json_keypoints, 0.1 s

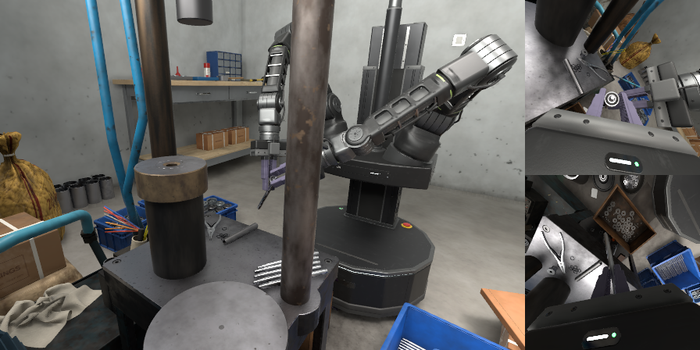R 503 -187 118, 24 16 -96, -83 54 -11, 11. L 521 -150 159, 24 -83 -51, -68 -52 52, 31. Camera 1205 271 432, -78 -54 -31, -57 82 2
{"right": {"points": [474.1, -206.5, 232.9, 515.5, -195.6, 119.7, 489.7, -178.7, 116.1]}, "left": {"points": [491.9, -50.6, 220.1, 503.9, -162.9, 172.2, 538.4, -136.7, 146.1]}}

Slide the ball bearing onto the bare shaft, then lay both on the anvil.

{"right": {"points": [474.3, -206.6, 234.1, 511.3, -192.3, 120.4, 494.6, -181.5, 118.1]}, "left": {"points": [492.1, -51.0, 219.4, 498.1, -167.2, 175.3, 543.0, -133.5, 141.4]}}
